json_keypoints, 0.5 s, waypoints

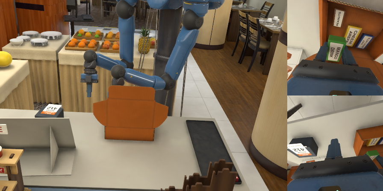R 406 -235 916, 29 18 -94, -51 86 1, 0. L 469 0 901, 17 9 -98, -50 86 -1, 44. Base. Camera 1541 719 1643, -80 -42 -44, -49 87 6
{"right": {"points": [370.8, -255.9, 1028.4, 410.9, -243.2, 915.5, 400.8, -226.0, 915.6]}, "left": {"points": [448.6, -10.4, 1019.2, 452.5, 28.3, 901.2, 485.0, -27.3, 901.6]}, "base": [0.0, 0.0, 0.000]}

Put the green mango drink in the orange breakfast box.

{"right": {"points": [370.4, -255.6, 1028.6, 410.5, -242.9, 915.8, 400.4, -225.7, 915.9]}, "left": {"points": [450.0, -9.7, 980.6, 456.5, 26.0, 863.0, 484.3, -21.5, 863.0]}, "base": [0.0, 0.1, -0.001]}
